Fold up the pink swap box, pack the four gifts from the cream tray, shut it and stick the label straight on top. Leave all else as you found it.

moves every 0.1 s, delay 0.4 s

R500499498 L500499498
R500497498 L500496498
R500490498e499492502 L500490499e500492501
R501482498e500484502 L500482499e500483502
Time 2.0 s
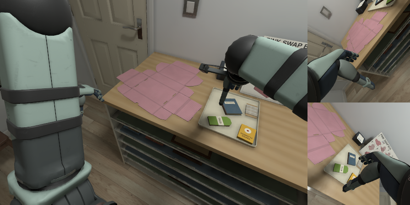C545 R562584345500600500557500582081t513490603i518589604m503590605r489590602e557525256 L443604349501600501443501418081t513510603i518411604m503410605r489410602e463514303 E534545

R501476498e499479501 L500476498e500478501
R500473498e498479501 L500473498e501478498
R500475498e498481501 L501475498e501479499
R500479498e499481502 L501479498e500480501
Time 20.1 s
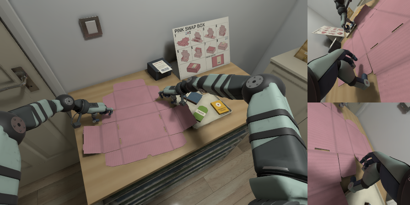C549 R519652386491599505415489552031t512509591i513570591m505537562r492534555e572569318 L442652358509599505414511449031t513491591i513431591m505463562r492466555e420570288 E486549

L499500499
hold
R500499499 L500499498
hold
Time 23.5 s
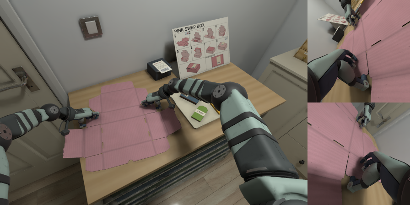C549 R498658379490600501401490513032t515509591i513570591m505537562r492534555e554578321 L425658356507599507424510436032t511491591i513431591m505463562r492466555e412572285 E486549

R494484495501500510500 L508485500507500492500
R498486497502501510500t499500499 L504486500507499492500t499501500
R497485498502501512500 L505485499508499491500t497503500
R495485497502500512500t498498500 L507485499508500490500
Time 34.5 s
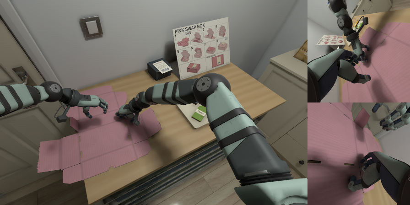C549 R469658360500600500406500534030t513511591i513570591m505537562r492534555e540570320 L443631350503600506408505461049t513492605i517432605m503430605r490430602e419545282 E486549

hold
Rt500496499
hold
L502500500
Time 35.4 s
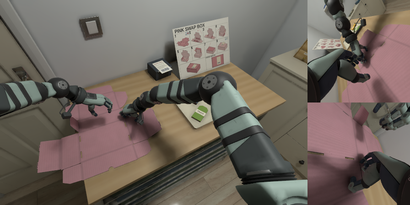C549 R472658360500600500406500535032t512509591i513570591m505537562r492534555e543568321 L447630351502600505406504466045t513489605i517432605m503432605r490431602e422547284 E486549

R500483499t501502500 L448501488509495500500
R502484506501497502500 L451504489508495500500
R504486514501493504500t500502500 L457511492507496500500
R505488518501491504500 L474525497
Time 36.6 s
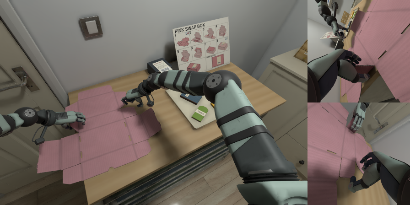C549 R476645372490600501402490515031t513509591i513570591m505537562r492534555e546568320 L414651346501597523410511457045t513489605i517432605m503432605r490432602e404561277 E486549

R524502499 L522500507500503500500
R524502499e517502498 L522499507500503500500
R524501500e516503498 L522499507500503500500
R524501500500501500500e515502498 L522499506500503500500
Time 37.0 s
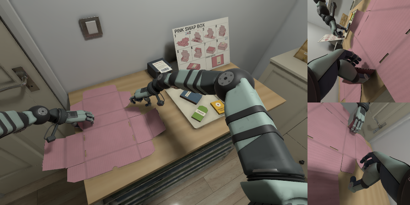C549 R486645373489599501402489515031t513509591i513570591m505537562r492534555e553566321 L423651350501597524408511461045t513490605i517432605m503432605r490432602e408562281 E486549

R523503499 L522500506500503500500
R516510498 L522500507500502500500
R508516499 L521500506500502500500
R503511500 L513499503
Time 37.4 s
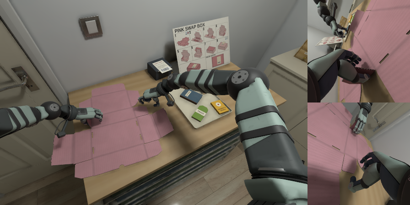C549 R496646373489599501402489516031t513509591i513570591m505537562r492534555e561566320 L432651353502597523407511465046t513490605i517432605m503432605r490432602e413563284 E486549

R500503499 L504499500501501500500
Lt500499499
hold
hold
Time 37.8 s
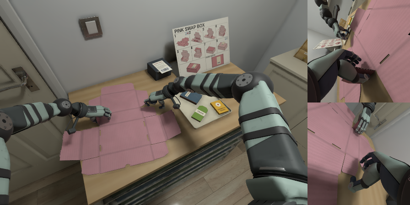C549 R502651373489599501402489517031t513509591i513570591m505537562r492534555e565568320 L441652356503597523406510469046t513490605i517432605m503432605r490432602e417564287 E486549

L500499499t500500501
L499499499t500500501
hold
R500499498 L499499498
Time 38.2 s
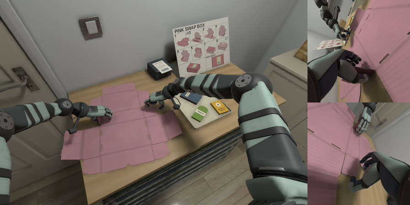C549 R502651373489599501402489517031t513509591i513570591m505537562r492534555e565569320 L441652357503597523405511469045t513489604i517432605m503432605r490432602e418564287 E486549

hold
hold
hold
R499503496500495500500 L501504499495500501500
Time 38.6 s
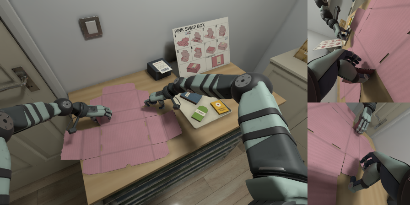C549 R502651373489599501402489517031t513509591i513570591m505537562r492534555e565569320 L441652357503597523405511469045t513490605i517432605m503432605r490432602e418565287 E486549

R499506493500490500500 L501508500491501502500
R499508493500488500500 L501510500490502503500
R499508493500488500500 L501509500490502503500
R499511495500492500500 L501506499
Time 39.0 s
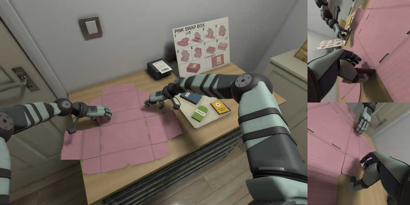C549 R502651373489599501402489516031t513509591i513570591m505537562r492534555e565569320 L441652356503597522405510469045t513489605i517432605m503432605r490432602e418565287 E486549

R498514497
R492510497
R488503497
R490501497 L499506498499500501500
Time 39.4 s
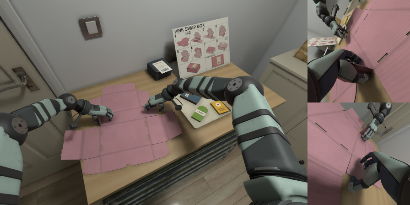C549 R501655371489599499401489499031t513509591i513570591m505537562r492534555e562572321 L441655357500600509404503471045t513489605i517433605m503432605r490432602e420571289 E486549

Li501498501
hold
hold
R497497498500500501500t500502499 Li501497501
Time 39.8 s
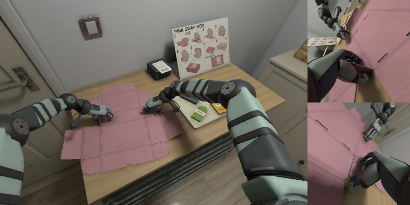C549 R499658371490599500401490498032t512508591i513570591m505537562r492534555e558576322 L441655358501600509404503471045t513489605i517433605m503432605r490432602e420573290 E486549

R498492498500500503500 Li501496501
R497487499500500505500
R497485498500500507500t501503499 Li500496501
R496484498500500510500
R495485498500500511500
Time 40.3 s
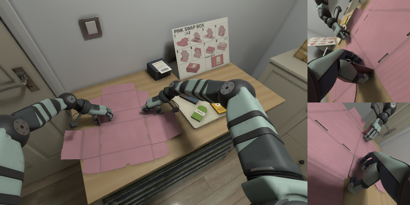C549 R498658370489599499401489498033t512508591i513570591m505537562r492534555e558575322 L441655358501600508404503471044t513489605i518434605m503432605r490432602e420573290 E486549

R494485498499500511500 Li500495500
R492485497499500512500
R490485497500500513500t501502499
R488486496500500514500
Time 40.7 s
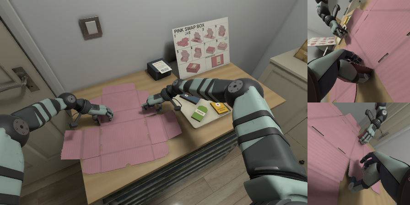C549 R498653370482598500402482498032t512508591i513570591m505537562r492534555e563574321 L441655358501600508404503471045t513489605i518433606m503432605r490432602e420573289 E486549

R486486496500501514500 Li500495500
R485489497501502514500
R483492498502506511500 Li500494500
R482496500502512506500t499499500
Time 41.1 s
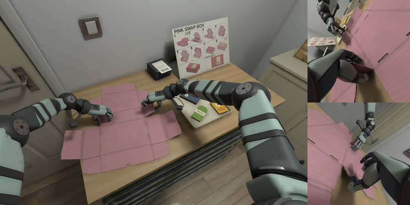C549 R495646370463593499407463498031t513509591i513570591m505537562r492534555e568577320 L441655358501600508404503471045t513489605i518433605m503432605r490432602e419573290 E486549

R479500500502515500500
R477507501502516494500t498498500e496492502
R476514501502515490500t498496500
R477515501503515489500 Li501495501
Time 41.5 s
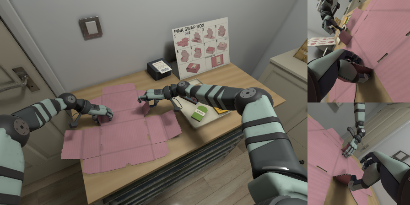C549 R490640370446584503416446501029t514512590i513570591m505537562r492534555e571581319 L441655358501600508404503471045t513489605i517432605m503432605r490432602e419573290 E486549

R481513501502515489500t500498500
R484514500501515490500t500498500
R486518500500516493500
R488520500499516496500 Li500496500
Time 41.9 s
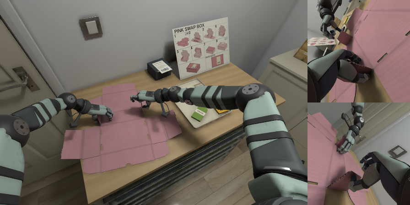C549 R481642370455588517414452518030t512510591i513570591m505537562r492534555e570577320 L441654358501600508404503471045t513489605i517432605m503432605r490432602e420573290 E486549

R493514500499510498500
R499502500t501500500
R505489500500498499500
R510479501499494498500
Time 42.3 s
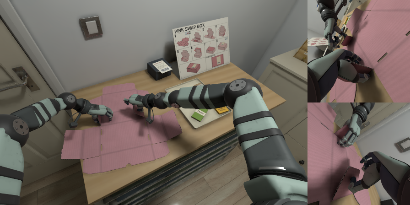C549 R474648371473592527415464538032t512508591i513570591m505537562r492534555e561575322 L441654358501600508404503471045t513489605i518431606m503432605r490432602e420573290 E486549

R513473500497492497500
R516471498496491496500t501501500
R520473493494490495500t500501500e516478495
R524476487492490495500
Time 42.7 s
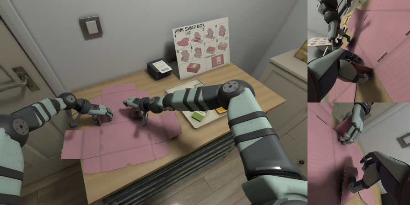C549 R473650371477593528417466544033t512508591i513570591m505537562r492534555e559575322 L441654358501600508404503471045t513489605i518432605m503432605r490432602e420573290 E486549

R528482480490492496500
R529488475490494497500
R519494482493497498500
R506498494 Li500496501
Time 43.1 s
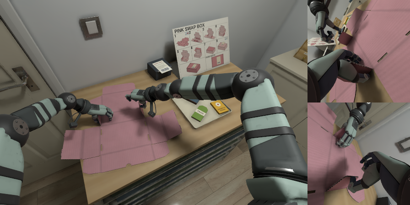C549 R480638370480596519410474534032t513509591i513570591m505537562r492534555e565565320 L441654358501600508404503471045t513489605i518432605m503432605r490432602e420573290 E486549

hold
hold
Li500496500
hold
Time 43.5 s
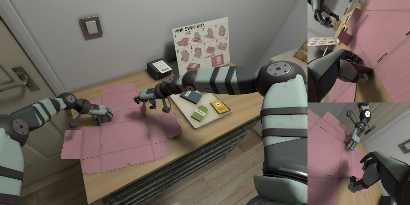C549 R491633361483598506406482529032t513509591i513570591m505537562r492534555e574558316 L441654358501600508404503471045t513489605i517432605m503432605r490432602e420573290 E486549

R500501501
R500501501
hold
hold
R504503480500507500500 L500496495
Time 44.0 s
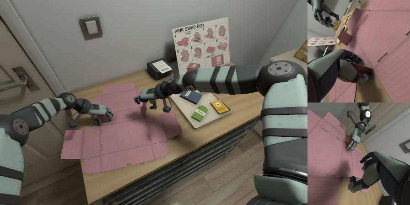C549 R491633361483598505406482529032t513509591i513570591m505537562r492534555e574558316 L441654358501600508404503471045t513489605i518432605m503432605r490432602e420573290 E486549

R508505459500513500500 L500487490
R508505449500513500500e521499491 L506483475500501501500i501500500e500462495
R506505446500511499500e513501495 L514485462500502501500i500503500e502457493
R503506447500510499500 L528491474499502501500
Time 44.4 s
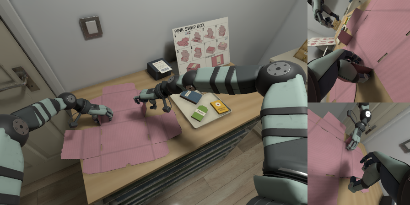C549 R491633360483598505406482530032t513509591i513570591m505537562r492534555e574558316 L441654357501600508404503471045t513489605i517431605m503432605r490432602e420573289 E486549

R501508450500510499500 L541496496498502501500
R497512455499511499500 L542501509
R492514461498512499500 L534505512
R485517466498513498500 L519509507
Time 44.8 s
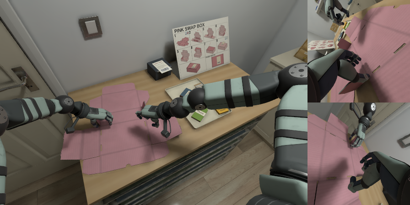C549 R494636338485599508414483547032t513509591i513570591m505537562r492534555e582557312 L445649346499600507404501472046t513489605i518430606m503432605r490432602e420558287 E486549

R479519469499515498500e424499515 L505512501
R477518472499515498500e413504508 L500513498
R479517475499513499500 L499513498
R486511483500510500500 L500509499
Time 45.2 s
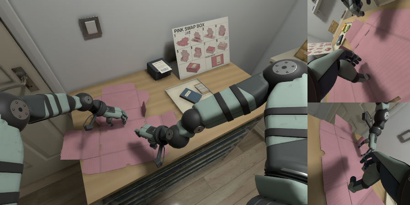C549 R492642319488599508423485562032t513509591i513570591m505537562r492534555e575556315 L461650349499600505404500474045t513489605i518431606m503432605r490432602e429557290 E486549

R494504492
L501507499499500501500
Li500501500
hold
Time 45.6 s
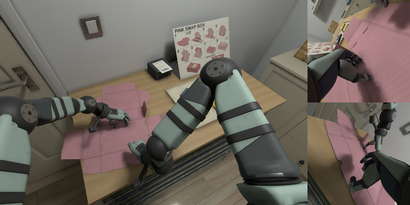C549 R484650309492599509436488576032t513509591i513570591m505537562r492534555e541557319 L463654350500600506404501474045t513489605i518432606m503432605r490432602e431561292 E486549

Lt500499499i500499500
R500502500 Lt500498499
R498512499498500498500 L499507498i500498500
R497520497497500498500
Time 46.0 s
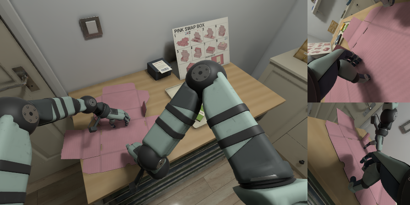C549 R483650308492599510439487578032t513509591i513570591m505537562r492534555e531558317 L462654351499600506403501474046t513491605i518433605m503432605r490432602e431562292 E486549

R498519498498500499500 Lt500498500
R499513501
R499506507 Lt500497501
R498501511 Li500498501
